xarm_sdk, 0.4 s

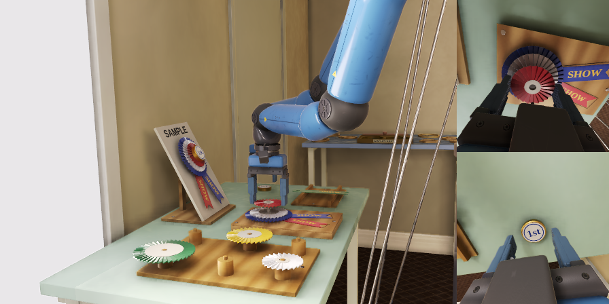R 472 -545 44, 0 0 -100, 99 -11 0, 66. L 380 -139 68, 0 0 -100, -99 11 0, 77. Base. Camera 143 1074 375, 27 -95 -14, -96 -27 -4
right.set_servo_cartesian([472.1, -544.8, 44.4, 179.9, -0.1, 83.8])
right.set_gripper_position(596)
left.set_servo_cartesian([379.8, -138.6, 67.8, -179.9, 0.1, -96.2])
left.set_gripper_position(694)
base.move(0.0, 0.0, 0.0)

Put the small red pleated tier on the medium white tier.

right.set_servo_cartesian([472.4, -545.2, 44.0, 179.9, -0.1, 83.8])
left.set_servo_cartesian([379.8, -138.8, 61.0, -179.9, 0.1, -96.2])
left.set_gripper_position(659)
base.move(0.0, 0.1, 0.0)
